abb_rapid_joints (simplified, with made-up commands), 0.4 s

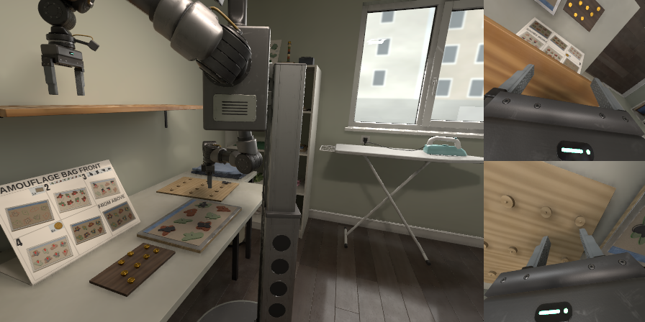R joints -15 -3 36 113 39 -102 -86, 208 -468 66, 1 1 -100, -21 98 0, 57. L joints 125 8 -112 84 -78 36 163, 550 99 539, 0 0 -100, 0 100 0, 110. Torso joints 879. Base. Camera 14 881 524, 1 -97 -23, -100 -2 2
T_ROB_R: MoveAbsJ [-15.2,-2.7,36.2,113.2,38.6,-101.7,-85.8], v10, fine, tool0;
T_ROB_R: g_MoveTo 57.0;
T_ROB_L: MoveAbsJ [125.2,8.2,-112.5,83.8,-77.5,36.3,162.7], v10, fine, tool0;
T_ROB_L: g_MoveTo 110.0;
Set_torso [878.7];
Set_base [0.0,0.0,0.0];

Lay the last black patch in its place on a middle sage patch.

T_ROB_R: MoveAbsJ [-6.2,2.3,57.1,101.4,32.2,-101.9,-119.0], v300, fine, tool0;
